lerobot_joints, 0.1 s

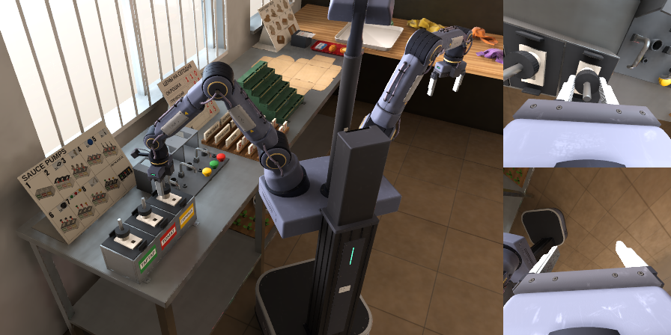R joints 42 -6 -20 87 -11 80 -62, 182 -566 377, 0 0 -100, 0 -100 0, 110. L joints 78 13 6 103 -10 45 -10, 165 585 171, 0 0 -100, 83 -56 0, 44. Torso joints 579. Base. Camera -1102 655 1232, 75 -24 -62, -30 -95 0
{"right_j1.pos": 41.8, "right_j2.pos": -5.6, "right_j3.pos": -19.9, "right_j4.pos": 87.3, "right_j5.pos": -11.4, "right_j6.pos": 80.3, "right_j7.pos": -61.7, "right_grip.pos": 100, "left_j1.pos": 77.8, "left_j2.pos": 12.8, "left_j3.pos": 5.7, "left_j4.pos": 103.4, "left_j5.pos": -10.0, "left_j6.pos": 45.3, "left_j7.pos": -10.3, "left_grip.pos": 40, "t1.pos": 578.6, "forward.pos": 0.0, "left.pos": 0.0, "turn_left.pos": 0.0}

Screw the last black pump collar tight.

{"right_j1.pos": 41.8, "right_j2.pos": -5.6, "right_j3.pos": -19.9, "right_j4.pos": 87.3, "right_j5.pos": -11.4, "right_j6.pos": 80.3, "right_j7.pos": -61.7, "right_grip.pos": 100, "left_j1.pos": 80.7, "left_j2.pos": 12.9, "left_j3.pos": 9.3, "left_j4.pos": 103.5, "left_j5.pos": -11.5, "left_j6.pos": 45.5, "left_j7.pos": -37.4, "left_grip.pos": 29, "t1.pos": 578.6, "forward.pos": 0.0, "left.pos": 0.0, "turn_left.pos": 0.0}
